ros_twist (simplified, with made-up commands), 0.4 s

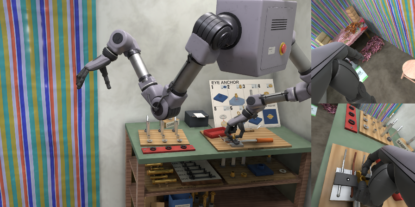R 232 -342 38, -5 7 -100, 87 50 -1, 3, tips 17 33 107, 22 58 108, 5 43 65, -12 41 57, -27 39 52. L 507 352 382, 5 0 -100, -68 -73 -4, 96, tips 15 12 123, 26 -105 124, 5 -106 125, -16 -106 122, -40 -102 103. Base. Camera -596 1169 704, 65 -70 -28, -73 -69 3

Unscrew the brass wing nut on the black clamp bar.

right_twist: {linear: {x: 0.003, y: 0.010, z: 0.002}, angular: {x: 0.01, y: -0.02, z: 2.07}}
right_gripper: {position: 0.000}
right_thumb: {thumb_x: 0.000, thumb_y: 0.000, thumb_z: 0.000}
right_index: {index_x: 0.000, index_y: 0.000, index_z: 0.000}
right_middle: {middle_x: 0.000, middle_y: 0.003, middle_z: -0.004}
right_ring: {ring_x: 0.000, ring_y: 0.000, ring_z: 0.000}
right_little: {little_x: -0.001, little_y: 0.002, little_z: -0.004}
left_twist: {linear: {x: 0.000, y: 0.000, z: 0.000}, angular: {x: 0.00, y: 0.00, z: 0.00}}
left_gripper: {position: 0.096}
left_thumb: {thumb_x: 0.000, thumb_y: 0.000, thumb_z: 0.000}
left_index: {index_x: 0.000, index_y: 0.000, index_z: 0.000}
left_middle: {middle_x: 0.000, middle_y: 0.000, middle_z: 0.000}
left_ring: {ring_x: 0.000, ring_y: 0.000, ring_z: 0.000}
left_little: {little_x: 0.000, little_y: 0.000, little_z: 0.000}
cmd_vel: {linear: {x: 0.000, y: 0.000}, angular: {z: 0.000}}
